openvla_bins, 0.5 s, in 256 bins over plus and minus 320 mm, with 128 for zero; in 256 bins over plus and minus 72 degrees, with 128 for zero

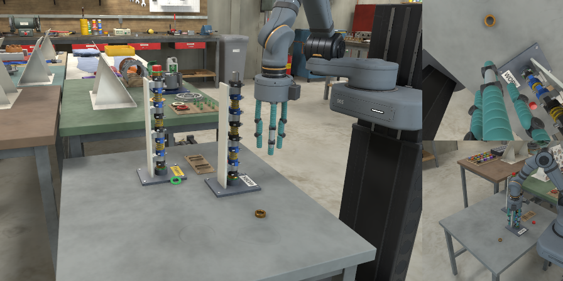R 167 14 1012, 1 93 36, -90 16 -41, 50. Base. Camera 529, 1 -94 -34

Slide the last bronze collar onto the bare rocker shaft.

122 176 115 127 129 129 99 128 128 128
